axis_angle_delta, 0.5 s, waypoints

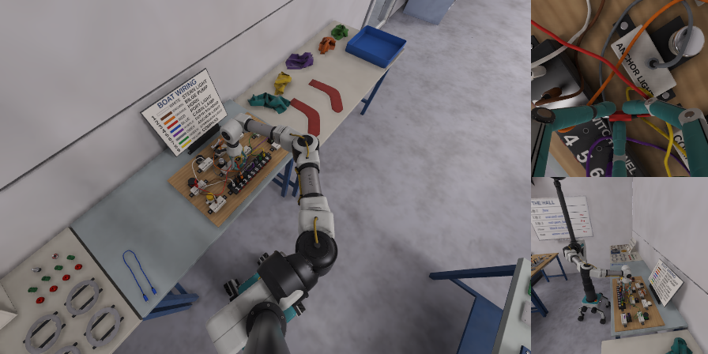R 626 -276 51, -3 4 -100, 66 -75 -5, 12, tips 0 -12 200, 10 5 200, -13 7 201. Base. Camera 34 -47 1100, 38 -27 -89, -59 -81 0

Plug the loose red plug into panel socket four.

position: 0.3 1.6 6.4; rotation: -0.21 0.93 0.28 0.2; gripper: 0.0; thumb: 0.0 0.2 -0.1; index: -0.2 0.1 0.0; middle: 1.0 -0.7 -0.4
base: 0.0 0.0 0.0
